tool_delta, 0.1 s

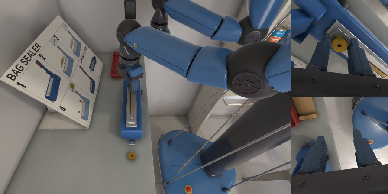R 66 372 582, 0 100 0, 100 0 6, 46. L -36 414 418, 0 100 5, 55 4 -83, 32. Base. Camera 518, 4 76 65, 100 -5 0

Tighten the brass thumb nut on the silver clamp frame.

R500500500500500500500 L500500500500500500468 B500500500
